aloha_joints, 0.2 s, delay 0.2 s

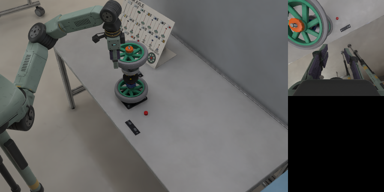R joints -29 113 63 88 65 115 155, 660 -163 384, 0 0 -100, -72 -70 0, 49. Torso joints 607. Base. Camera -104 -900 1334, 53 40 -75, 60 -80 0
[-0.501, 1.979, 1.101, 1.538, 1.130, 2.012, 2.704, 0.40, 0.607, 0.000, 0.000, 0.000]

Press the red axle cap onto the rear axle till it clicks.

[-0.503, 1.976, 1.103, 1.538, 1.133, 2.011, 2.708, 0.40, 0.606, -0.056, -0.032, 0.000]
